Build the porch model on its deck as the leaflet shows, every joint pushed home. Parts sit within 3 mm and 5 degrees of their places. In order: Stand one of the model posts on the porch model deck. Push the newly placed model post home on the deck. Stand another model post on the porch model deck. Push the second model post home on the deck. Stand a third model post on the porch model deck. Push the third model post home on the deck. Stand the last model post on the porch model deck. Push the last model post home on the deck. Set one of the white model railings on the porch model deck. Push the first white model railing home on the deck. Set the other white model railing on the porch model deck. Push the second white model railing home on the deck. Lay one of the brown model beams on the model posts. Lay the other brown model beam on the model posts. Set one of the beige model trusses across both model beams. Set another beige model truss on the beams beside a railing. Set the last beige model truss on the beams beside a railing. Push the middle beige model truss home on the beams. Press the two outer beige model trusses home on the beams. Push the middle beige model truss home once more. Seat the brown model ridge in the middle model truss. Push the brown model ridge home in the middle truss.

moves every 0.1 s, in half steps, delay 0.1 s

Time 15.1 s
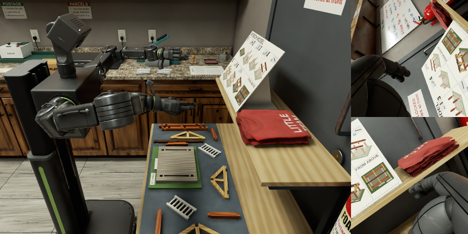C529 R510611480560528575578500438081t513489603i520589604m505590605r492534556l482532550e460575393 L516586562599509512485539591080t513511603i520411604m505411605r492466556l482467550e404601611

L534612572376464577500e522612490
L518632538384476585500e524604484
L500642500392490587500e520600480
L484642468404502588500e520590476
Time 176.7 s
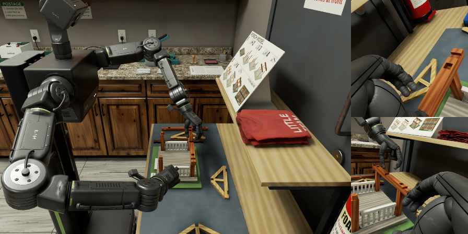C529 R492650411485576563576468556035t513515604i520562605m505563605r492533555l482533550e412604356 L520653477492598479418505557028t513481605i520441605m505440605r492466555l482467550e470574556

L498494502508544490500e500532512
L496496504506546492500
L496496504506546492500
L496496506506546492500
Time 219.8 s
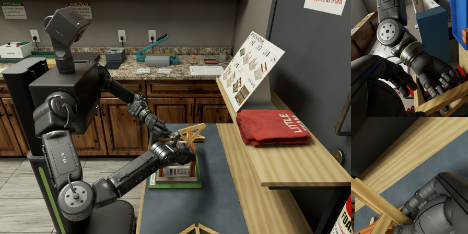C529 R513651455508521598579559481012t512523606i516547606m503548606r492534556l482533550e431635371 L493639462591537480509529595030t512482605i520440605m505439605r492466556l482467550e444652562

hold
L504502502
L510506500502500498500
L520512498
L526514496502500498500
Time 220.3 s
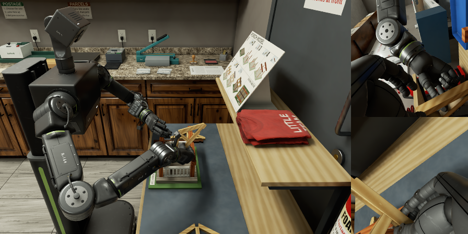C529 R513651455508521597579559481012t512523606i516547606m503548606r492534556l482533550e431635371 L495639462591537481509529595030t512482605i520440605m505439605r492466556l482467550e445652562

L528514496502500498500
L528512496
L522510498
L516506498
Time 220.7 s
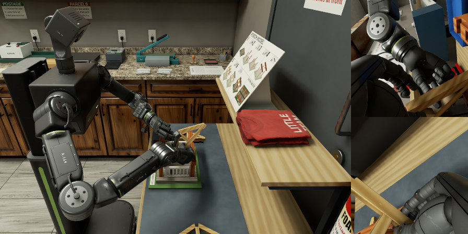C529 R513651455508521597579559481012t512523606i516547606m503548606r492534556l482533550e431635371 L500642461591536481509527596030t512482605i520440605m505439605r492466556l482467550e446651561

hold
L504500500
hold
hold
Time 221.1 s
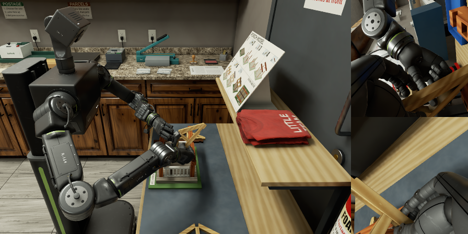C529 R513651455508521597579559481012t512523606i516547606m503548606r492534556l482533550e431635371 L502643460591536481509527596030t512482605i520440605m505439605r492466556l482467550e446651561

hold
Lt501493500i498506500m498506500
Lt501487500i498507501m498508501
Li499507500m498509500
Li499507500m500507500
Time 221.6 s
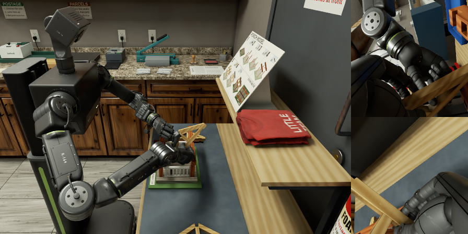C529 R513651455508521597579559481012t512523606i516547606m503548606r492534556l482533550e431635371 L502643460591536481509527596016t513474605i518445606m503445606r492466556l482467550e446651561

Li499507499
Lm500505499
Lt500496499i500509498m500506498
Lt500493498i500509498m500507497
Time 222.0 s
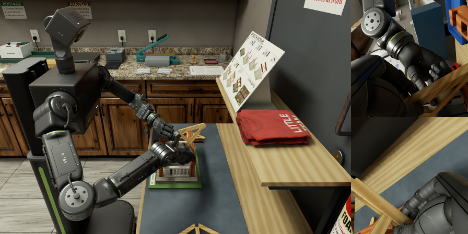C529 R513651455508521597579559481012t512523606i516547606m503548606r492534556l482533550e431635371 L502643460591536481509527596009t513472605i517450606m503450606r492466556l482467550e446651561

Lt500490497
Lt500487496
Lt500484494m501503497
hold
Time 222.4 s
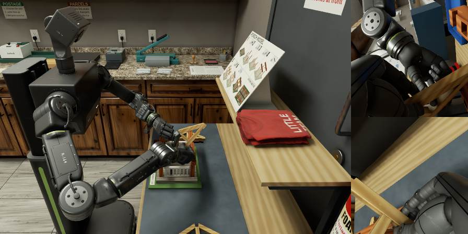C529 R513651455508521597579559481013t512523606i516547606m503548606r492534556l482533550e431635371 L502643460591536481509527596007t513472605i518452606m503452605r492466556l482467550e446651561

hold
hold
Rt501504500i500496499
Rt500499500i500499500m500499500
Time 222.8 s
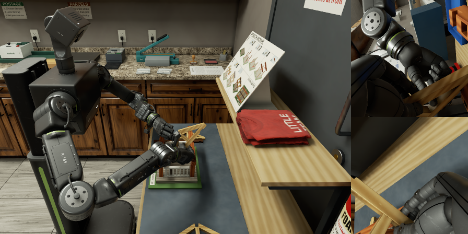C529 R513651455508521597579559481013t512522606i516547606m503548606r492534556l482533550e431635371 L502643460591536481509528596007t513471604i518451606m504450605r492466556l482467550e446651561

Ri500501500m500501500
Rt500499500i499502500m500502500
Rt500498500i499502500m500503500
Rt500497500i499503500m499504500
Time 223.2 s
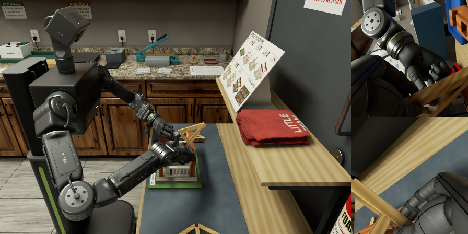C529 R513651455508521597579559481016t512521606i516549606m503550606r492534556l482533550e431635371 L502643460591536481509527596007t513471604i518451606m504450605r492466556l482467550e446651561

Rt501495498i501509499m500508499
Rt501499498i502509499m501507499
Rt501501498i503506499m502505499
Rt500503500i503502500m502502500
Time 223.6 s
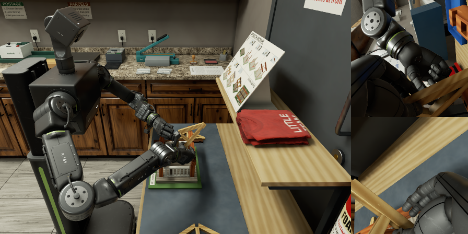C529 R513651455508521597579559481027t512518604i517558605m503558605r492534556l482533550e431635371 L502643460591536481509527596007t512470604i518451606m504450605r492466556l482467550e446651561

Rt500502500m502500500
hold
R498496494t500501500
R496494478
R494490464498498496500 L498490502500500504500
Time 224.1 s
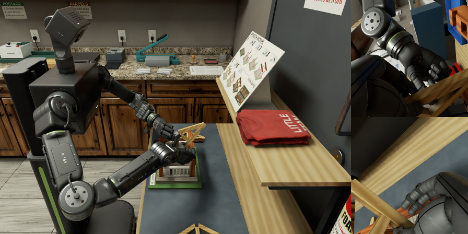C529 R513650454508521597579558481025t513520605i519558606m505558605r492534556l482533550e431635370 L502643460591536481509527596007t512470604i518451606m504450605r492466556l482467550e446651561

R492488458496492492500 L498476504504500510500
R492488458492486484500 L498460508508502520500
R492490464490482478500 L496448514510502532500
R490492472486478472500 L494446522514502540500
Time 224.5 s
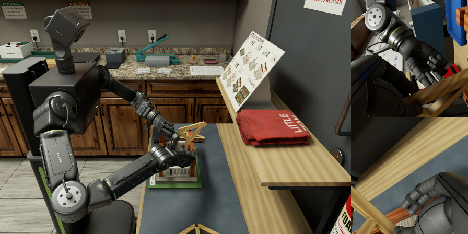C529 R512649447505523597583553483024t513521605i519558606m505558605r492534556l482533550e427631366 L502639461588543482507526596007t512470604i518451606m504450605r492466556l482467550e452645561

R488492474486476470500 L492450528516502546500
R484492474484474468500 L490462534516502546500
R480492470484472466500 L490474538516502546500
R476492466484472466500 L490486540516502546500
